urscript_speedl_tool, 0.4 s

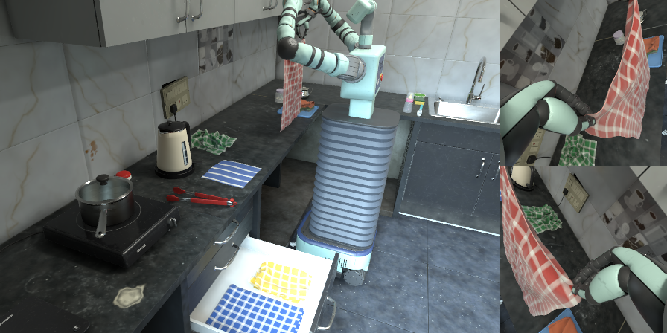R 304 261 2150, 15 98 -8, -99 16 3, 0, tips 13 36 103, 18 46 105, 4 45 104. L 185 259 1890, 15 99 -8, 48 -15 -86, 0, tips 15 -38 103, 18 -46 106, 4 -46 105. Base. Camera 1597, 1 45 89, 100 -2 0

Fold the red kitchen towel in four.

speedl(in_tool([0.011, 0.004, -0.002, 0.00, 0.00, 0.01]), a=5) # right
rq_move(255) # right
set_thumb([0.000, 0.000, 0.000]) # right
set_index([0.000, 0.000, 0.000]) # right
set_middle([0.000, 0.000, 0.000]) # right
speedl(in_tool([-0.009, 0.007, 0.001, 0.00, 0.01, 0.00]), a=5) # left
rq_move(254) # left
set_thumb([0.000, 0.000, 0.000]) # left
set_index([0.000, 0.000, 0.000]) # left
set_middle([0.000, 0.000, 0.000]) # left
set_base([0.000, 0.002, 0.000])
